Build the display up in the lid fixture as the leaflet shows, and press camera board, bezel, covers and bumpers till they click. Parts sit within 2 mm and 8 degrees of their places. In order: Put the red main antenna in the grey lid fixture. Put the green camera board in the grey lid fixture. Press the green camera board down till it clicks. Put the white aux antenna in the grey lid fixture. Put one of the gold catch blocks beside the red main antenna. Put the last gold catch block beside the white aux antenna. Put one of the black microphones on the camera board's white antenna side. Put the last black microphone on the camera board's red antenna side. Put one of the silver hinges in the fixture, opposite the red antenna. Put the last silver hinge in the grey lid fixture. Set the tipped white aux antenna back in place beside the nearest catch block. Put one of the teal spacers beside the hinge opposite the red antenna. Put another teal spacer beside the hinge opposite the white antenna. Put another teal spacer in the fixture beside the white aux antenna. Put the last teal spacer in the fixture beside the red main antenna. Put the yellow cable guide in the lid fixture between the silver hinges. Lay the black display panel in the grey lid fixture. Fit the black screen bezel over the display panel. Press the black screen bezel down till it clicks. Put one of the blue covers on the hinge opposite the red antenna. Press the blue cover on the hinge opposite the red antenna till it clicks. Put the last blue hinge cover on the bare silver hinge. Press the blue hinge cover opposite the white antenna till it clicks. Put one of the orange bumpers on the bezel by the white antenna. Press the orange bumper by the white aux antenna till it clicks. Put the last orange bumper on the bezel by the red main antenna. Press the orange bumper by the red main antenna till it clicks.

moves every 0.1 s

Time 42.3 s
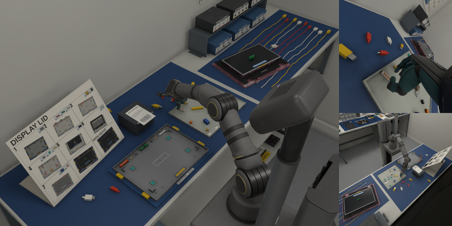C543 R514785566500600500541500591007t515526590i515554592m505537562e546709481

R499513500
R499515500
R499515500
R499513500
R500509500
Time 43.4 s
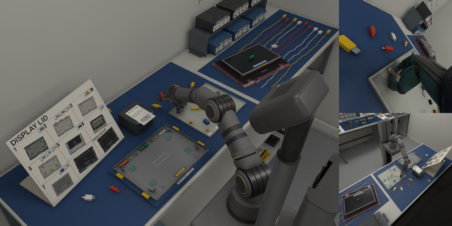C543 R514792566500600500541500591001t515529590i515550592m505537562e545712482

Rt500497500i500499500
Rt500499499i500498499m500500499
Rt500503498i500496497m500500497
Rt500505498i501495497
Rm500500497
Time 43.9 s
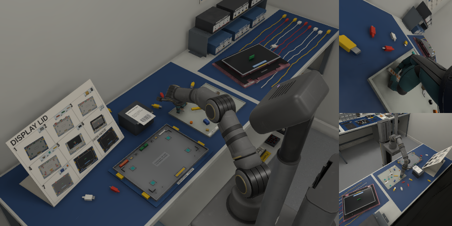C543 R514792566500600500541500591001t515529590i515548591m505537560e545712482

Rt501505498i501495498m500500497
hold
Rm500500497
Rt501506498i501494498
Rm500500498
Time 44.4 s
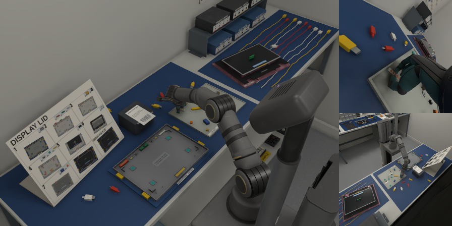C543 R514792566500600500541500591001t515529590i516548592m506537556e545712482

Rm500500498
hold
Rm500500498
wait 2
R500492500
R500483500500499500500
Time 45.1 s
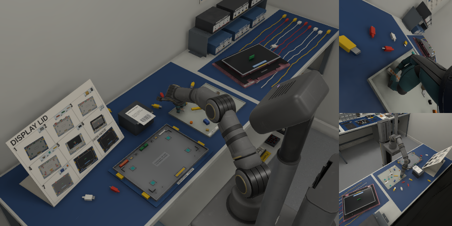C543 R514791566501600500541500591001t515529590i516548592m506537553e545712482

R500473500500495500500
R500469500500488500500e516482495
R500475500500477500500
R501485499499465500500
R502494497499456500500
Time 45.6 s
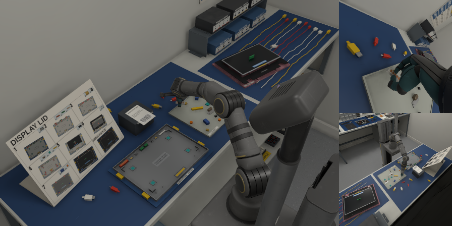C543 R514781566501600500514500599001t515529590i516548592m506537553e551705480

R504498494499450501500
R504500492500448501500
R505500491500447501500
R505500491500447501500
R505499492500447501500e565538520
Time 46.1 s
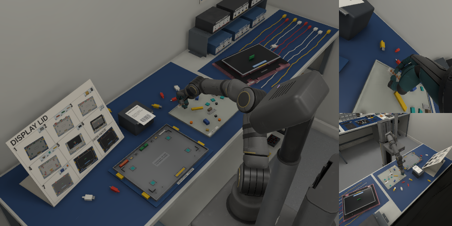C543 R515782563502600499443502582001t515529590i516548592m506537553e572704483

R506501493500450502500e555547520
R506505493500456502500e541549517
R505513494500467502500
R503518495500478501500
R501518497
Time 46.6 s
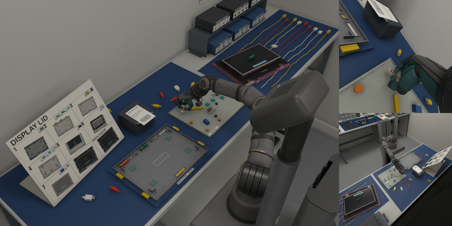C543 R517786560500600500410500543001t515529590i516548592m506537553e588721490

R500514499
R500509500
R500504500
hold
hold
R500503500
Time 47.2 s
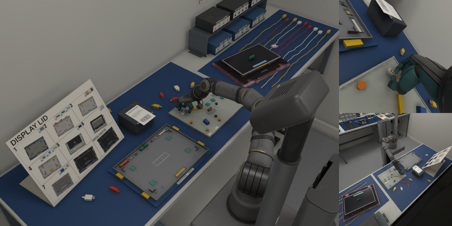C543 R517789560500600500409500542001t515529590i516548592m506537553e588724491

R500506500
R500508500
R499508500t501504498i501496497m500501499
Rt500502499i500498499m500501500
Rt500499500i500501500m500499500
